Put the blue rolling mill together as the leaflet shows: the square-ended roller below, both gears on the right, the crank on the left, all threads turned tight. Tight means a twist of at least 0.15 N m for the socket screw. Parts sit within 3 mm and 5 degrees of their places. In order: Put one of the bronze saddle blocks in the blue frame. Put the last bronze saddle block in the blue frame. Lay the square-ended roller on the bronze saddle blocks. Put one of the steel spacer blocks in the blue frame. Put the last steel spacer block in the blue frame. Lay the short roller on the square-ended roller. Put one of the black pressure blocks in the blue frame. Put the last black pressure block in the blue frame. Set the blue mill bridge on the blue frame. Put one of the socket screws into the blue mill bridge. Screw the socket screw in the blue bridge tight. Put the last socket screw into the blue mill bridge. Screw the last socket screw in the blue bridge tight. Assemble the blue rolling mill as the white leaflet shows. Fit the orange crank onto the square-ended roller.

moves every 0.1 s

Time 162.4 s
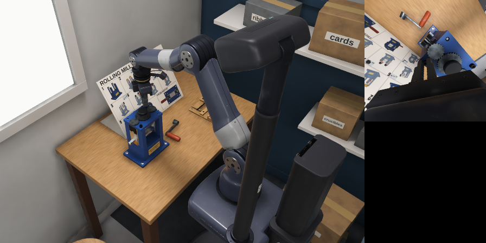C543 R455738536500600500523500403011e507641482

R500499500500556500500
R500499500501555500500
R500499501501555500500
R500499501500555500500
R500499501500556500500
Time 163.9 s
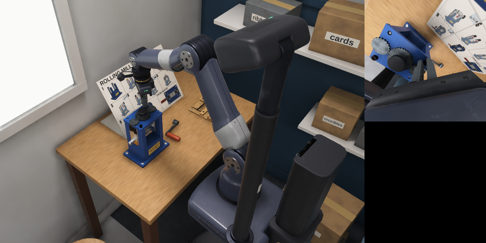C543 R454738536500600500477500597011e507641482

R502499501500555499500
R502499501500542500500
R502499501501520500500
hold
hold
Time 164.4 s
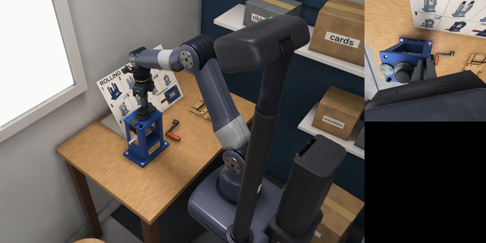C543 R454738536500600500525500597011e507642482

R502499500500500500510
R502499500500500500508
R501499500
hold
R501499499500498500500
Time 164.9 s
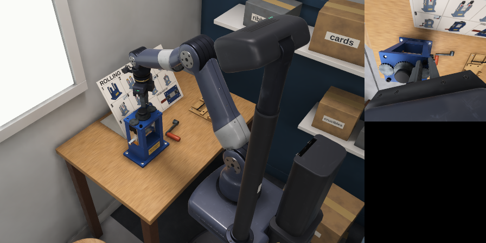C543 R454738536500600500525500597019e507642482

R501498500500492500500
R501498500500483500500
R501499500500468500500
R501499499500454500500
R501499499500448500500
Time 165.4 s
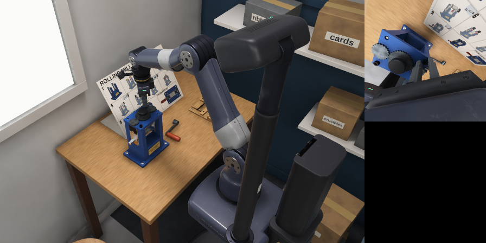C543 R454737536500600500470500595019e507641482

R501499499500448501500
R501499500500448501500
R501499500500447500500
R501500500500447500500
R501500500500448500500
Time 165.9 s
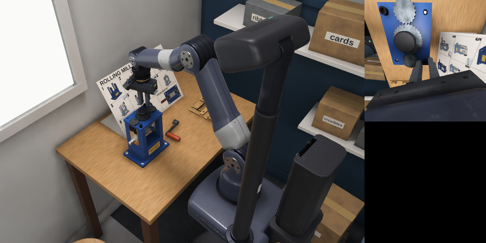C543 R454737536500600500404500527019e508641482

R501499500500447500500
R501499499500448500500
R501499499500448500500
R501499499500448500500
R501499500499448500500
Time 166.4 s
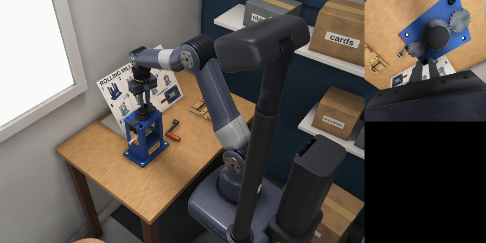C543 R454737536500600500425500434019e508641482

R501500500499447500500
R501500500500448500500
R501499499500448500500
R501499499500448500500
R501499500500448501500
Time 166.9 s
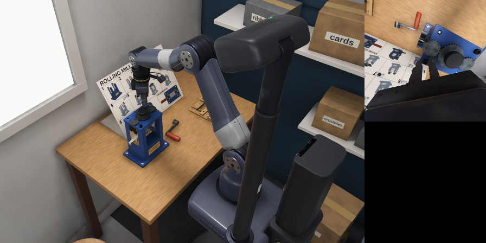C543 R454737536500600500514500401019e507641482

R501499500500448501500
R501499500500448500500
R501500500500448500500
R501500499500448500500
R501499499500448500500
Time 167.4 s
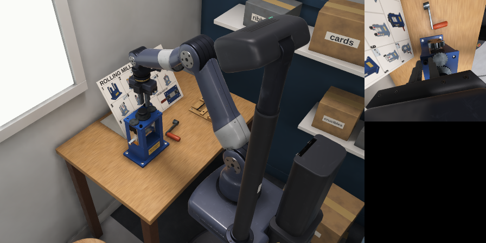C543 R454737536500600500591500458019e507641482

R500499500500447500500
R501499500500448501500
R501500499500451501500
R501500500500462500500
R501501500500475500500
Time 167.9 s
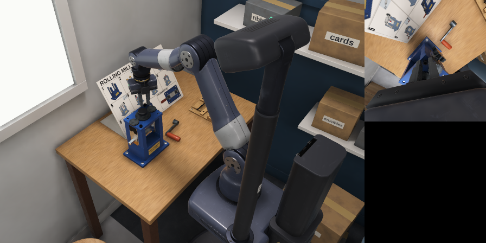C543 R454737536500600500592500539019e507641482

R501501500500488500500
R501500499500496500500
hold
R501499499500501500481
R501499500
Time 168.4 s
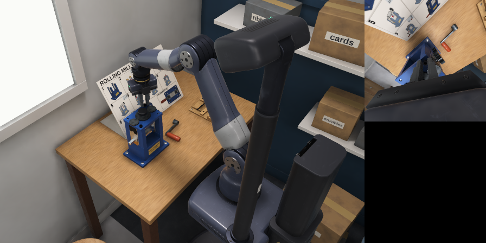C543 R454738536500600500589500545013e507642482

hold
hold
R501500500500503501500
R501500500500523500500
R501500500500544500500
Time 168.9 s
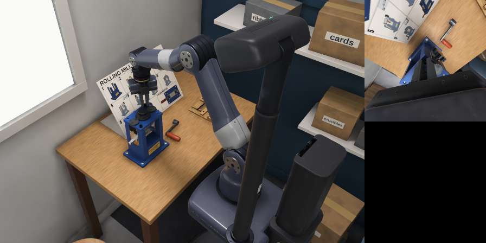C543 R454738536500600500597500523011e507642482

R501500500501554500500
R501500500501555500500
R501500500500555500500
R500500500500555500500
R500499500500555500500
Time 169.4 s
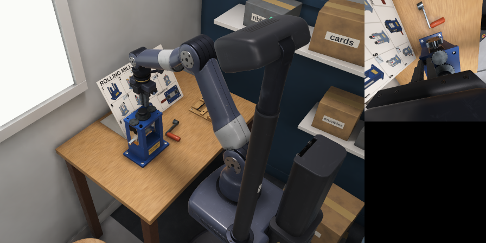C543 R454738536500600500569500428011e507641482

R500499500500556500500
R500499500500556500500
R500499500500556500500
R500499500501556500500
R500499501501555500500
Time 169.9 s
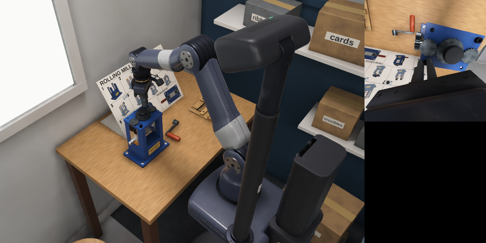C543 R455738536500600500471500404011e507642482

R500499501501555500500
R500499501501555501500
R500499501501555501500
R500499501501555500500
R500499501500556500500
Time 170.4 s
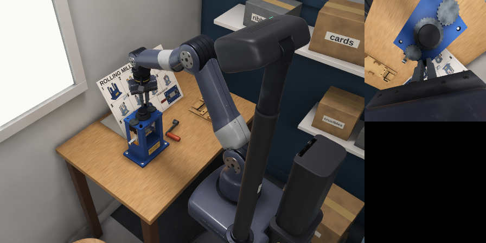C543 R454738536500600500403500476011e507642482

R500499501501556500500
R500499501501555500500
R501499501501556500500
R501499501501556500500
R501499501501555500500
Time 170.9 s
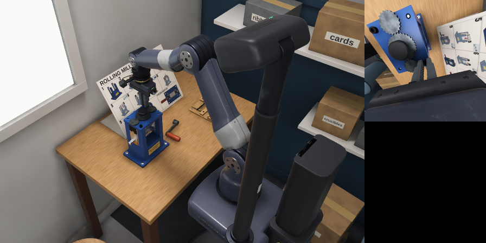C543 R454738536500600500431500572011e507642482

R501499501501555500500
R501499501501556500500
R501499501501556500500
R501499501501551500500
R501499501501532500500
